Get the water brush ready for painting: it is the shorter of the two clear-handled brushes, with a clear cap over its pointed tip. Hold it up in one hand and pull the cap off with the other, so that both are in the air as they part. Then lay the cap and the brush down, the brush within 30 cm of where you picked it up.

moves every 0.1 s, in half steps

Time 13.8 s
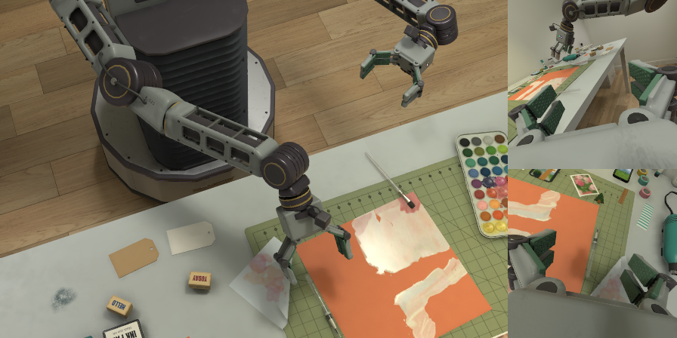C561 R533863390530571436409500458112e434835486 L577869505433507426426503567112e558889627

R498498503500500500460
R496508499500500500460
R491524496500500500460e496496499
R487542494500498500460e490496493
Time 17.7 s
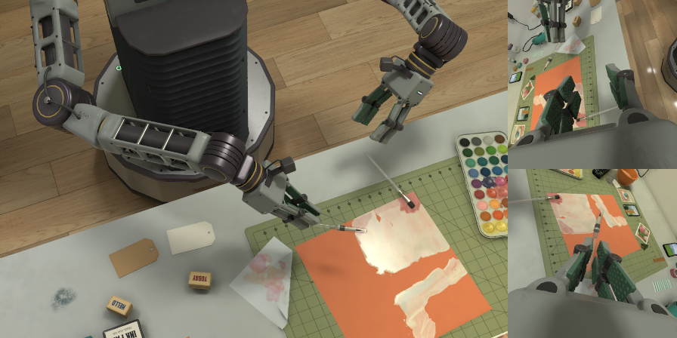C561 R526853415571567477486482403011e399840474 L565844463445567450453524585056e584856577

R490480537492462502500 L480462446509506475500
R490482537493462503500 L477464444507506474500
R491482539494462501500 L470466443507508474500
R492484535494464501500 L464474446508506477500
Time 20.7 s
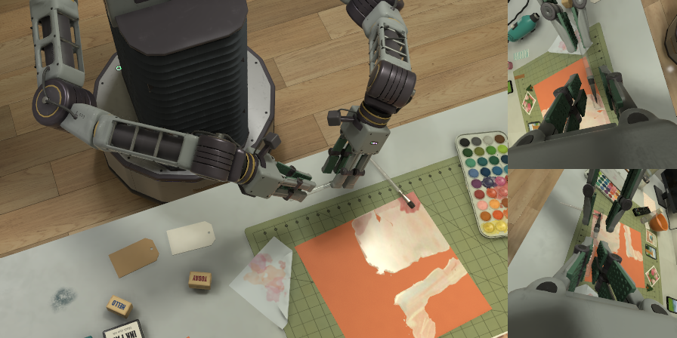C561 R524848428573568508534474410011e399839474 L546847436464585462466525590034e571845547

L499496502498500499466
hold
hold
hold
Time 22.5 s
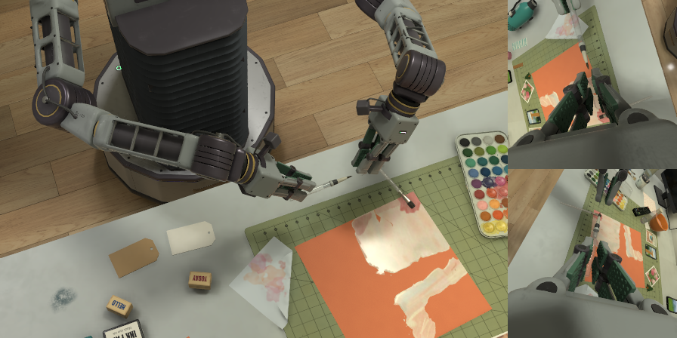C561 R524848428573568508534474410011e399839474 L561847442464585462466526590010e576844553

hold
hold
R497510501503500502500 L497512501504500501500
R496526499509500504500 L498528499509500504500
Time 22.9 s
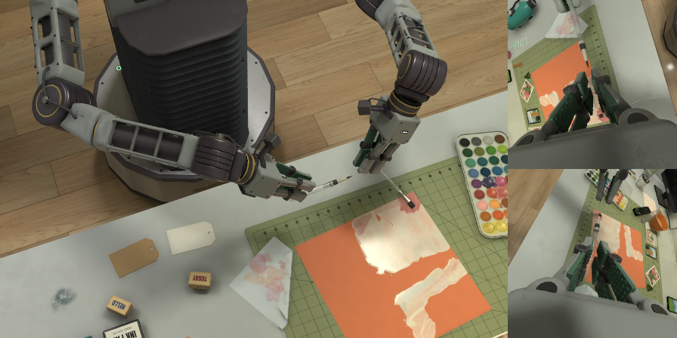C561 R524849428572568508534475409011e400839474 L561848442464586463466525590010e576844553

R493544496516500505500 L499548497515500507500
R493556493517500506500 L501560496516500508500
R491570492521500509500 L501574496521502509500
R490578493522500507500 L501580496521502509500
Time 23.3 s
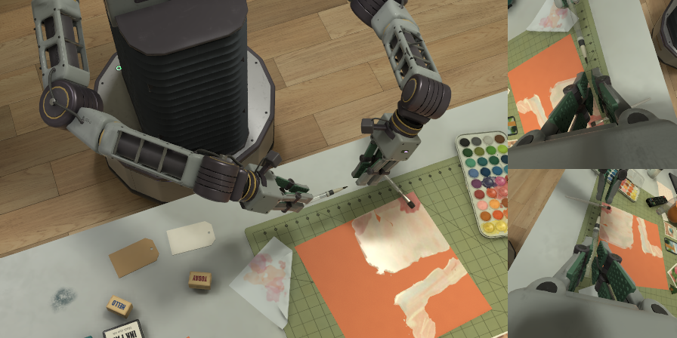C561 R523861427569570517535488407011e403842475 L562861441458587474465512593010e573846550

R492574495517500506500 L499578497517500506500
R493566496513500506500 L498568499514500504500
R497548501508500503500 L500550500508500503500
R497534501 L499538502
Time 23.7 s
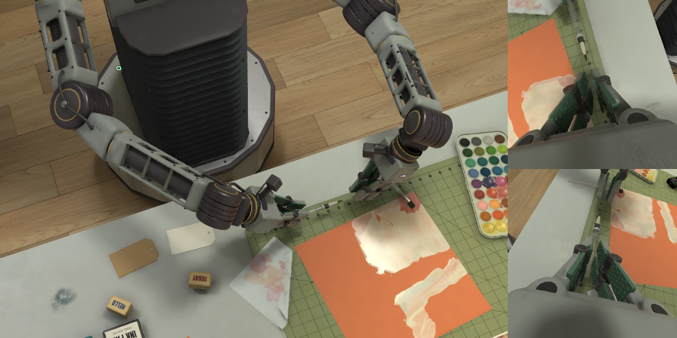C561 R522875426566571525535500406011e407845477 L562876440454587483465500594010e569848547

R496524502500502500500 L499528502
R496518502 L498518503
R497508501 L497508501500500500500
R497500501
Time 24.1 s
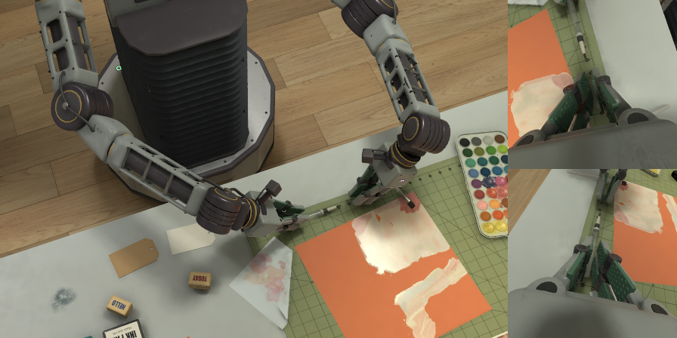C561 R522880425567571524535500406011e407847478 L562881440454587483465500594010e568850547

hold
hold
R499496502500500500519 L497500501500500500520
R499496502
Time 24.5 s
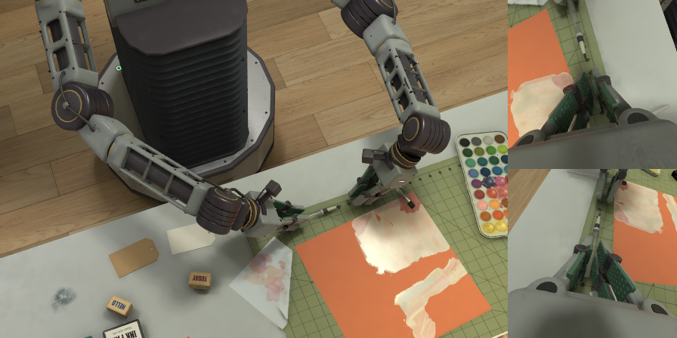C561 R522880425566571524535500406012e407847478 L562880440454587483465500594013e568850547

hold
hold
R496488502 L498492503
R496474502 L498478503
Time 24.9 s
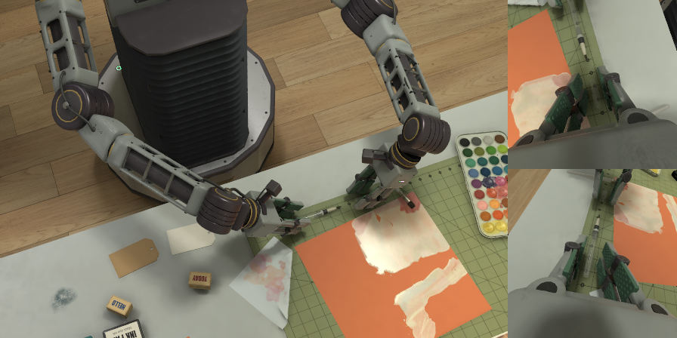C561 R522879425566571524535500406030e407847478 L562880440454587483466500594030e568850547

R493454503 L501456506e504478493
R484438506 L506436513
R470426509500500500540 L513424525501500498540
R456420509500500500540 L520418535500500500540
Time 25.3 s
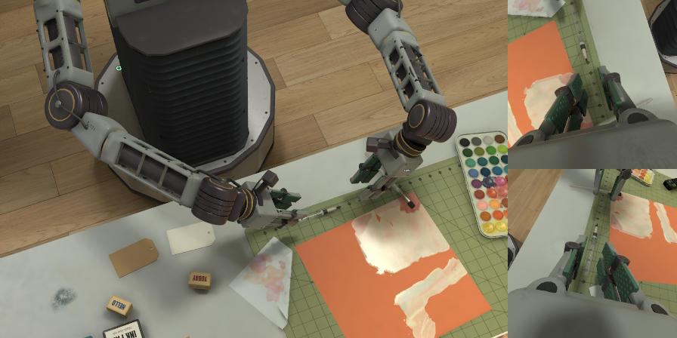C561 R519868426566571524534500406031e403844476 L564869443454587483465500594032e571846548

R452424512500498500540 L524424540500500500540
R455436511500498500540e473492494 L524436537500500500540
R465448510500498500540 L518450528500500500540
R474464507503500499530 L513464520500500500528
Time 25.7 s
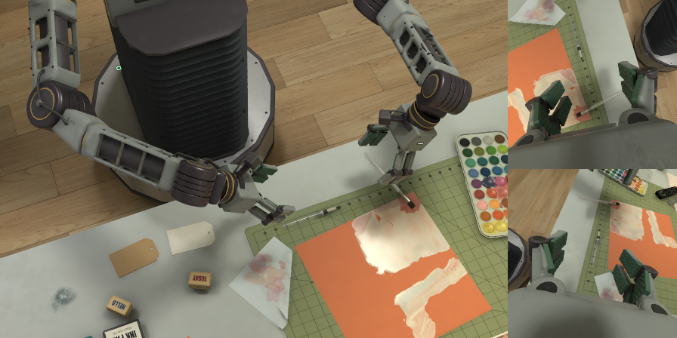C561 R510855428566571524535499406095e395841474 L569856450455587483465501594097e575842551

R484476506 L507478514
hold
R496496502500498500500 L498496503
L497496501
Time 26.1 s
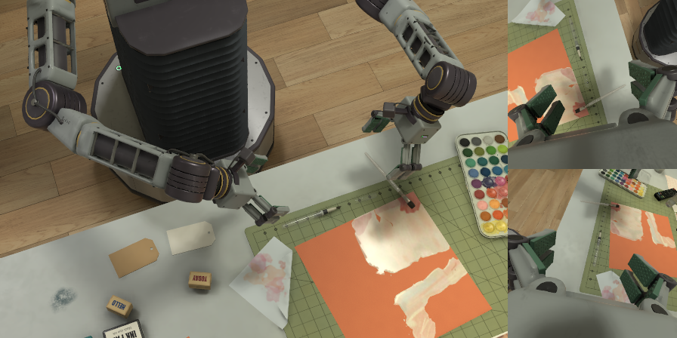C561 R508852429566571525535500406112e394841474 L570853451455587483465500594112e576842552

hold
hold
hold
R499496502
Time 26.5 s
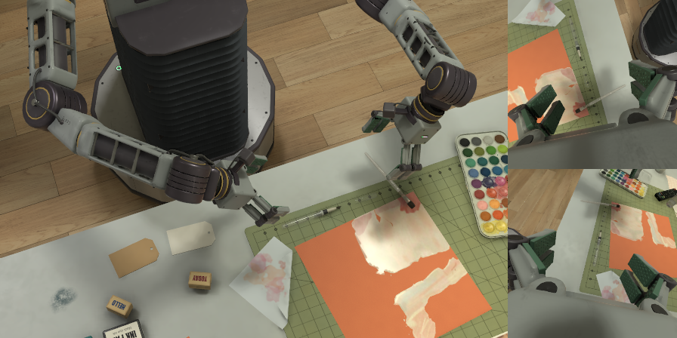C561 R508852429566571525535500406112e394841474 L570853451455587483465500594112e576841552

hold
hold
hold
hold
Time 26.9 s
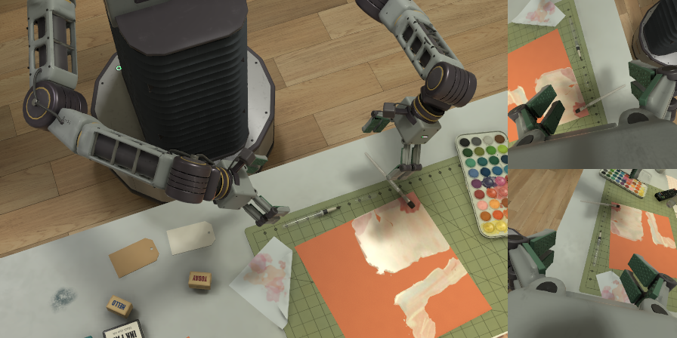C561 R509852429566571525535500406112e394841474 L570853451455587483465500594112e576841552

done
